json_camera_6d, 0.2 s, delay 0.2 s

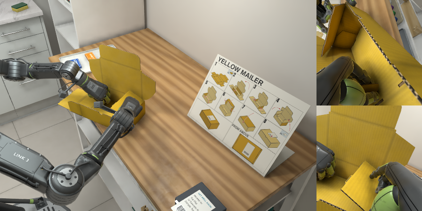R -138 25 1232, -24 32 92, 44 -81 40, 66, tips 19 -11 122, 16 97 126, 6 44 74, -10 40 66, -22 39 60. L -257 -14 1384, 15 42 89, -87 -37 32, 3, tips 16 -31 126, 21 -46 124, 4 -52 124, -12 -47 121, -27 -49 109. Base. Camera 1761, 0 -76 -65
{"right": {"position": [-0.138, 0.025, 1.232], "rotation": [-0.865, -0.499, -0.053, 0.440, -0.805, 0.397], "gripper": 0.066, "thumb": [0.019, -0.011, 0.122], "index": [0.016, 0.097, 0.126], "middle": [0.006, 0.044, 0.074], "ring": [-0.010, 0.040, 0.066], "little": [-0.022, 0.039, 0.060]}, "left": {"position": [-0.257, -0.014, 1.384], "rotation": [-0.469, 0.827, -0.311, -0.871, -0.373, 0.320], "gripper": 0.003, "thumb": [0.016, -0.031, 0.126], "index": [0.021, -0.046, 0.124], "middle": [0.004, -0.052, 0.124], "ring": [-0.012, -0.047, 0.121], "little": [-0.027, -0.049, 0.109]}, "base": [0.000, 0.000, 0.000]}

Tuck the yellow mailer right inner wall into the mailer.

{"right": {"position": [-0.144, 0.027, 1.244], "rotation": [-0.889, -0.456, 0.041, 0.406, -0.741, 0.534], "gripper": 0.063, "thumb": [0.018, -0.009, 0.123], "index": [0.018, 0.095, 0.126], "middle": [0.006, 0.043, 0.075], "ring": [-0.010, 0.040, 0.066], "little": [-0.021, 0.039, 0.059]}, "left": {"position": [-0.263, 0.001, 1.399], "rotation": [-0.483, 0.815, -0.320, -0.867, -0.394, 0.306], "gripper": 0.000, "thumb": [0.017, -0.051, 0.120], "index": [0.021, -0.043, 0.122], "middle": [0.005, -0.052, 0.124], "ring": [-0.012, -0.047, 0.121], "little": [-0.027, -0.049, 0.109]}, "base": [0.000, 0.000, 0.000]}
